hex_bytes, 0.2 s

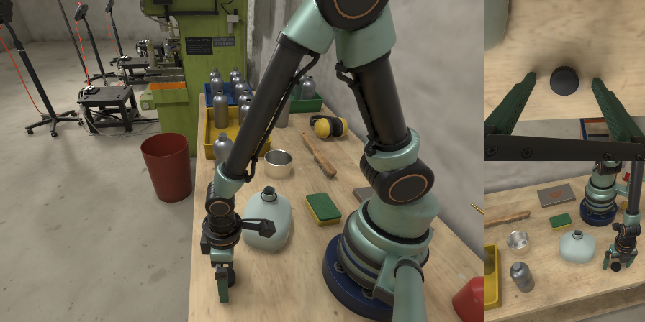R -34 508 281, 0 100 0, -3 0 -100, 80. Camera 523, 0 58 81, 100 0 0

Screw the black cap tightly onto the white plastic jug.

805800801800800800800
